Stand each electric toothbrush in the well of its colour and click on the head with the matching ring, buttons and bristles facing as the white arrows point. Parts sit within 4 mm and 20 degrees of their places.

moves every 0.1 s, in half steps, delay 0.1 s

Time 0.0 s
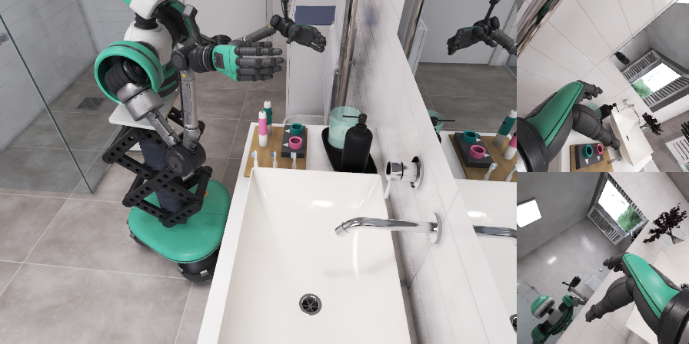C542 R504586442599498516515478404096t515488623i521606624m504606625r487607622l472604602e438678460 L537631560489501401401501511096t515512623i521394624m504394625r487393622l472396602e452672644

hold
B500499500
B499495500
B498490500
R499500496 B496484500
B495478500
B494473500
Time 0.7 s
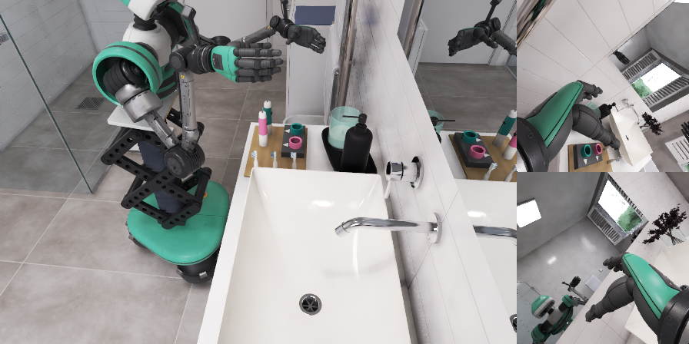C542 R504586439599498515515478404096t515488623i521606624m504606625r487607622l472604602e437678456 L536631557489501401401501511096t515512623i521394624m504394625r487393622l472396602e450672641

B493469501
B492464501
B491460501
R497500497 B490456500
B489452500
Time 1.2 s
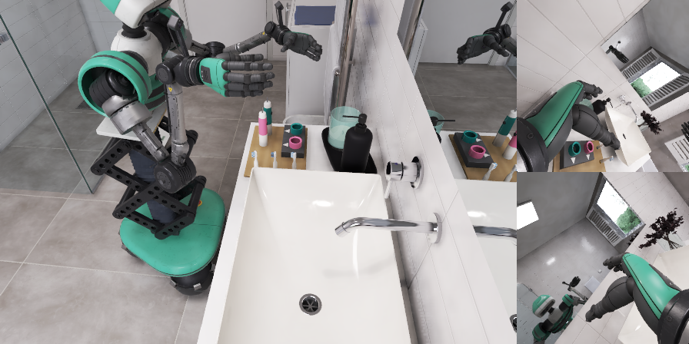C542 R498586421599498516515478404096t515488623i521606624m504606625r487607622l472604602e430678436 L530631539489501401401501511096t515512623i521394624m504394625r487393622l472396602e443672621

B489448500
B488445501
L499498498 B487443501
B487441501
B487440500
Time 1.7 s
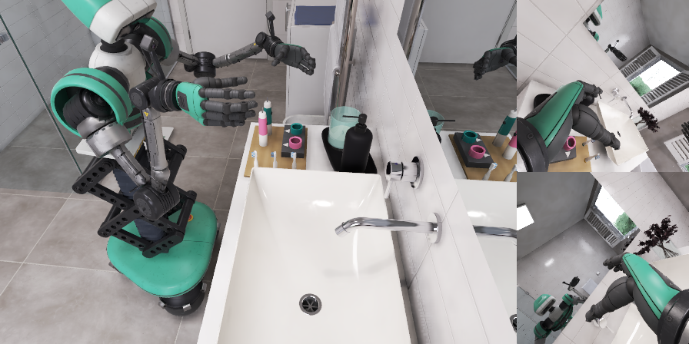C542 R489586395599498516515478404096t515488623i521606624m504606625r487607622l472604602e421678409 L521631512490501401401501510096t515512623i521394624m504394625r487393622l472396602e434672593

B486438500
B486437500
B486437501
B486438501
B486438501
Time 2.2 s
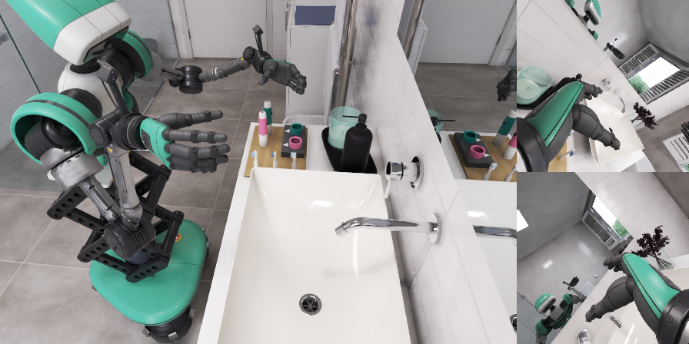C542 R478586364599498516515478404096t515488623i521606624m504606625r487607622l472604602e411678378 L511631481490501401401501510096t515512623i521394624m504394625r487393622l472396602e423672563

B487439500
B487441500
B487443500
B488446501
B489449501
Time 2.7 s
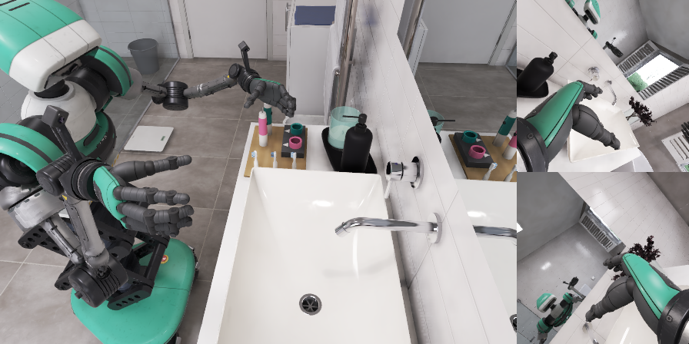C542 R470587337599498516515478404096t515488623i521606624m504606625r487607622l472604602e403678355 L502631455490501401401501510096t515512623i521394624m504394625r487393622l472396602e416672539

B489452501
B490456500
B491460500
B492464500
B493469500
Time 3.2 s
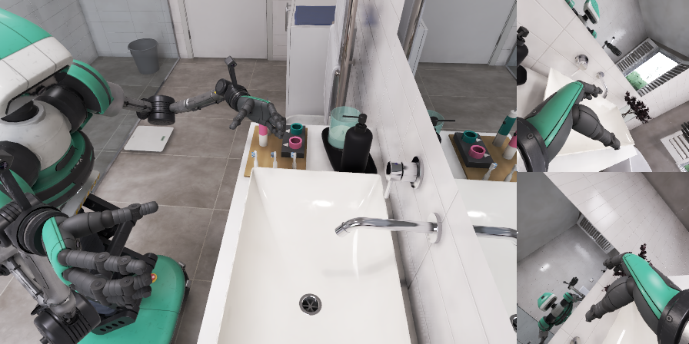C542 R461586312599498516516478404096t515488623i521606624m504606625r487607622l472604602e395678328 L493631430490501401401501510096t515512623i521394624m504394625r487393622l472396602e407672513

B494474500
B495479500
B496484501
B498490500
B499495500
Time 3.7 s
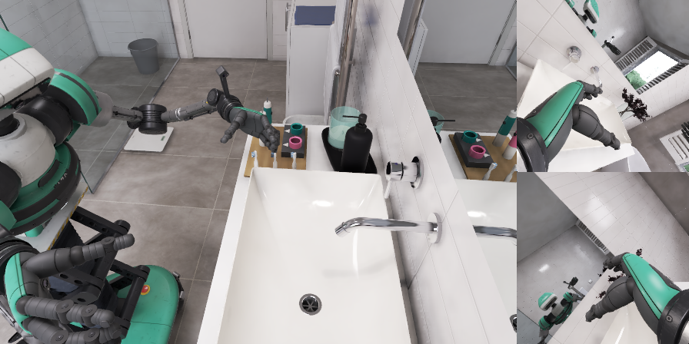C542 R458586302599498516516478404096t515488623i521606624m504606625r487607622l472604602e392678319 L490631420490501401400501510096t515512623i521394624m504394625r487393622l472396602e403672504

hold
hold
hold
hold
hold
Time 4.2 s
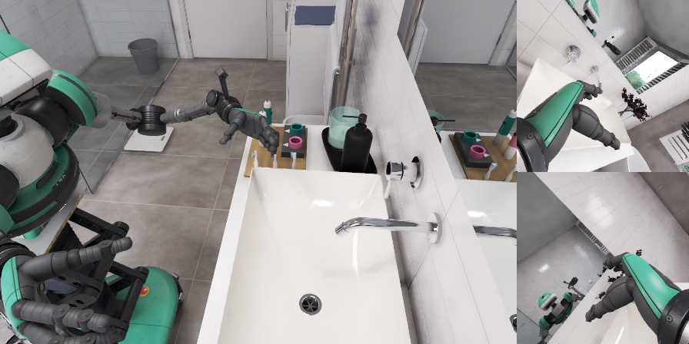C542 R458586301599498516516478404096t515488623i521606624m504606625r487607622l472604602e391678318 L489631419490501400400501510096t515512623i521394624m504394625r487393622l472396602e403672503

E505499
E525493
E556485
E591475
E619467
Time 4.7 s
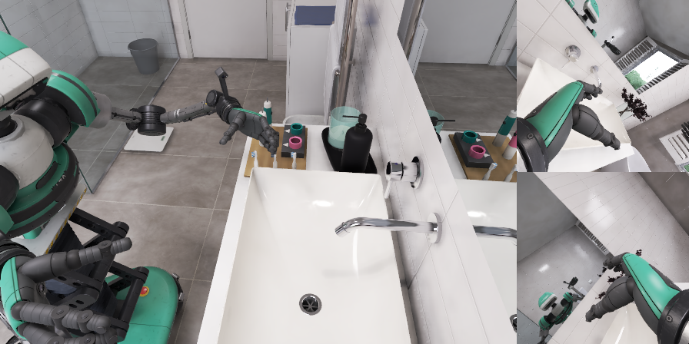C542 R458586301599498516516478404096t515488623i521606624m504606625r487607622l472604602e391678318 L489631419490501401400501510096t515512623i521394624m504394625r487393622l472396602e403672503

E634463
E632464
E614469
E581478
hold
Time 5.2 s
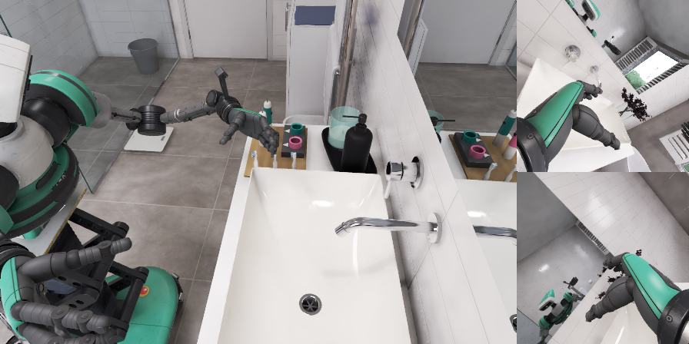C542 R458586301599498516516478404096t515488623i521606624m504606625r487607622l472604602e391678318 L489631419490501401400501510096t515512623i521394624m504394625r487393622l472396602e403672503

hold
hold
hold
hold
hold
hold
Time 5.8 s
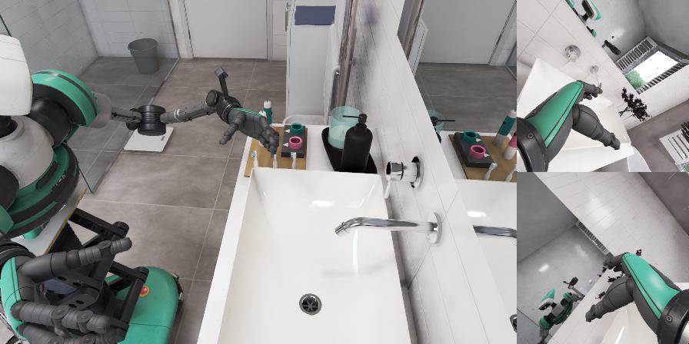C542 R458586301599498516516478404096t515488623i521606624m504606625r487607622l472604602e391678318 L489631419490501401400501510096t515512623i521394624m504394625r487393622l472396602e403672503

hold
Li501500500r500508501l500501501
Li502500500m501500500r500538496l502520507
Lm502500500r502563471l505552499
Li502500500r502555450l507563472
Lr503528451l505543452
hold
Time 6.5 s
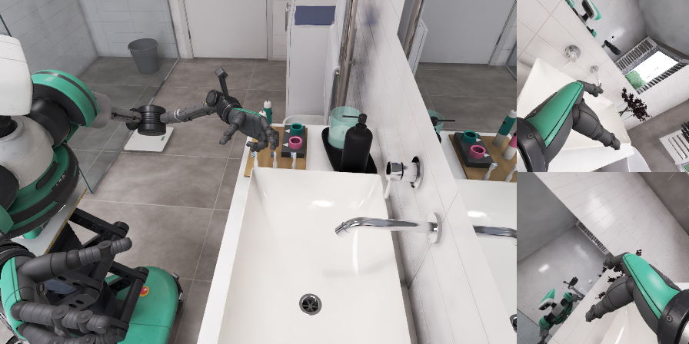C542 R458586301599498516516478404096t515488623i521606624m504606625r487607622l472604602e391678318 L489631419490501401400501510096t515512623i524395624m506394625r490460577l479462580e403672503

Ll501500483
Lr500500497l501500498
L499502506502496501500t500495501i500508501m500506500r500500498l500500497
L497504517502490504500t500489501i500514501m500511500
L495510530505480508500t500489501i500514501m500512500
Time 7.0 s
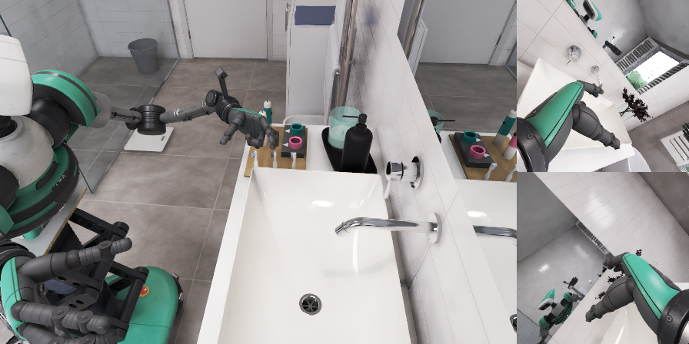C542 R458586301599498516516478404096t515488623i521606624m504606625r487607622l472604602e391678318 L489632420493502400400500507091t515507624i524403626m506399625r490460566l479461560e402672505

L493516542508472510500t500487500i500511500m500512500
L490518550510468511500t500488500i500504500m500512500
L491518553512466512500t500494500i500504500m500506500
L492518551510464514500t500494500i500504500m500505500
L493518550510464514500m500503500
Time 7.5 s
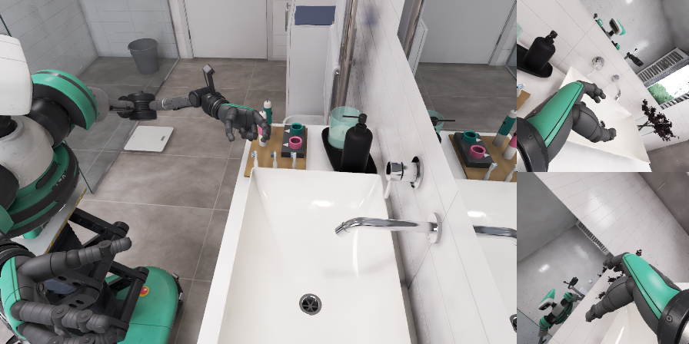C542 R458586301599498516516478404096t515488623i521606624m504606625r487607622l472604602e391678318 L488636432520511403403491479064t515493624i524414626m506414625r490460566l478461560e391666517

L493518550509464512500i499500500m500502500
L492518551509464512500t500489500i500504500m500506500r500500498l501499498
L492518551510464514500t500497500i500501500m500502500r499500500l501500500
L495518551510464514500t500501500m501500500r500500501
L495518551510464514500r500500501l500500501
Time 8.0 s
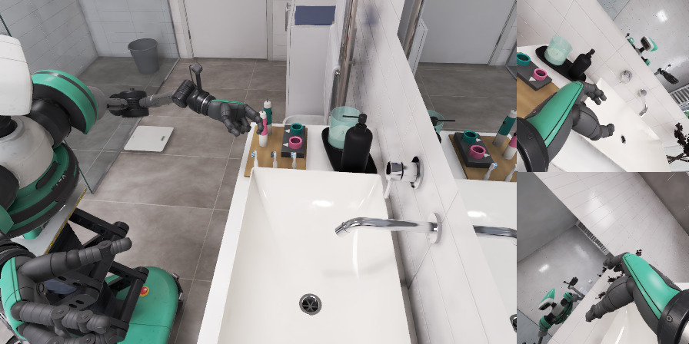C542 R458586301599498516516478404096t515488623i521606624m504606625r487607622l472604602e391678318 L487641444545521413414484452052t515485624i524417626m506419625r490460565l479461559e385666520

L494520548510464514500e492510497
L493520550510464514500e496508495
L494520548510464514500t500501500
L496520549510464514500
L496520549510464514500
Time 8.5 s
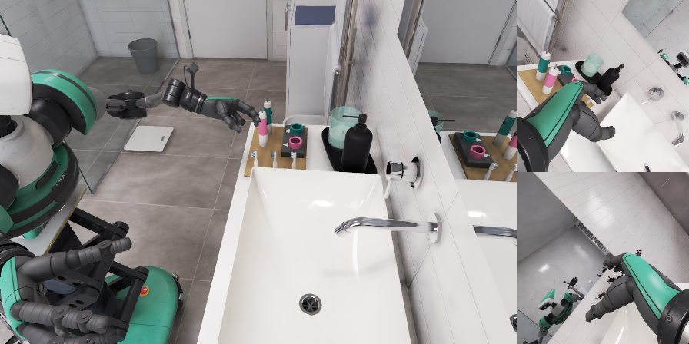C542 R458586301599498516516478404096t515488623i521606624m504606625r487607622l472604602e391678318 L487647459568535436438481424058t515490624i524417626m507417625r490460566l479461559e383668520

L496520549510464514500
L495518546510464514500
L495518546510466514500
L495518546510466514500e522478506
L497520547510464514500e523458516
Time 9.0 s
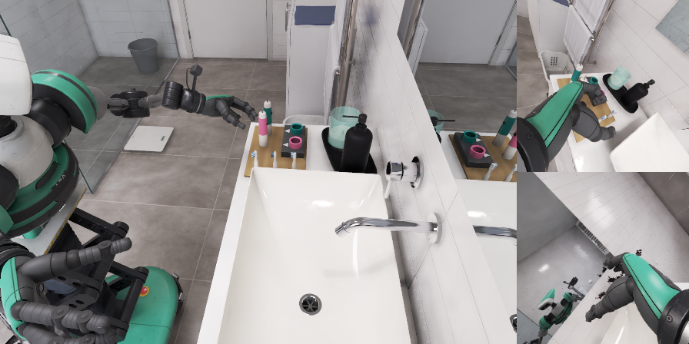C542 R458586301599498516516478404096t515488623i521606624m504606625r487607622l472604602e391678318 L486652472579548463466483407058t515490624i524417626m507417625r490460566l479461559e387665520

L497518547510464514500e526448519
L497518547510464514500e526452511
L497520547510464514500e527460505
L498518548512464512500e528466501
L498518548510464514500e528474496
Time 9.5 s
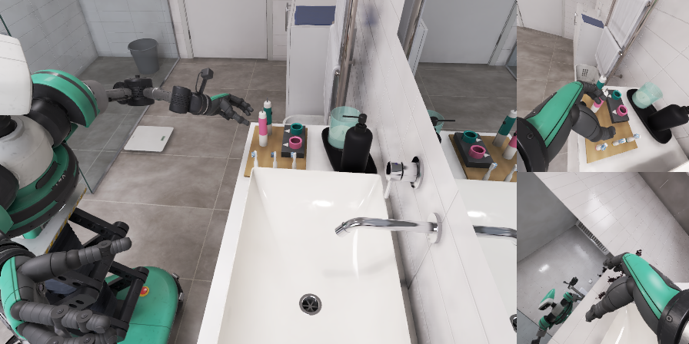C542 R458586301599498516516478404096t515488623i521606624m504606625r487607622l472604602e391678318 L485657486581559494499490400058t515490624i524417626m507417625r490460566l479461559e393654523

L499518547510466514500e529480492
L499518544509466512500e527482491
L500516535508472510500e525474494
L500510523506480509500e521456501
L498504518504488505500e513454506
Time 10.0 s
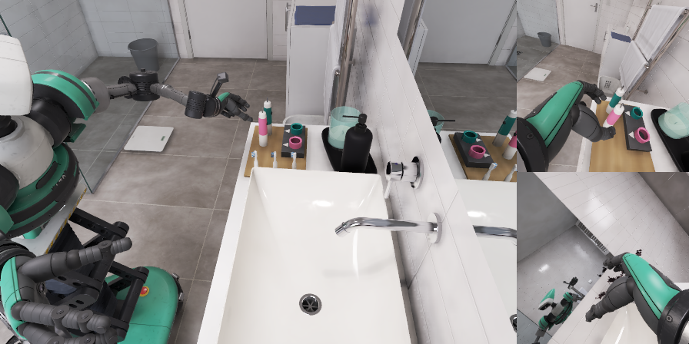C542 R458586301599498516516478404096t515488623i521606624m504606625r487607622l472604602e391678318 L485662496574565517524498403058t515490624i524417626m507417625r490460566l479461559e398649522

Le504472505
L498502503502498501500
L500500500
hold
L510506504t500495500i500505500m500505500
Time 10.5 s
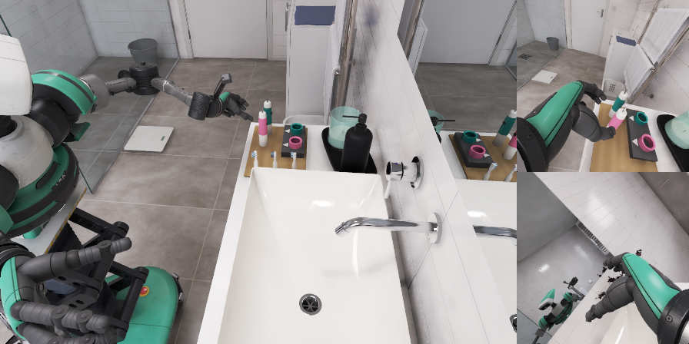C542 R458586301599498516516478404096t515488623i521606624m504606625r487607622l472604602e391678318 L485662498572566521528500404058t515490624i524417626m507417625r490460566l479461559e400643522

L523520509e506494499
L535532515t500495500m500505500e509488496
L542536516499502502500t500496500i500505500m500505500e513486494
L541534514t500496500i500505500m500505500e517486492
L533530511500500500500t500496500i500506500m500505500e517488492
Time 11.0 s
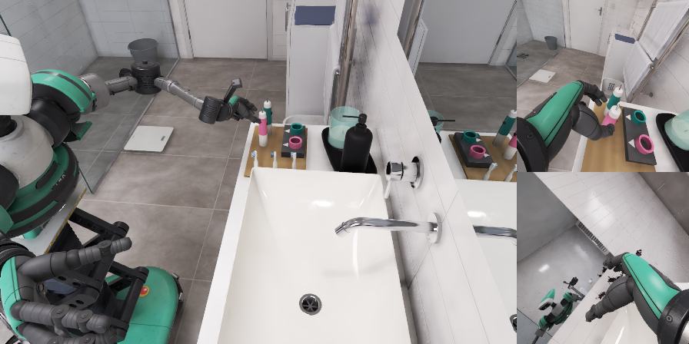C542 R458586301599498516516478404096t515488623i521606624m504606625r487607622l472604602e391678318 L493670501571567521528500404044t515483624i524424626m507424625r490460566l479461559e403641521

L522520506t500496500i500506500m500505500e511492493
L510508504t500496500i500506500m500505500
Lt500496500i500506500m500505500
Lt500496500i500506500m500505500
Lt500496500i500506500m500505500
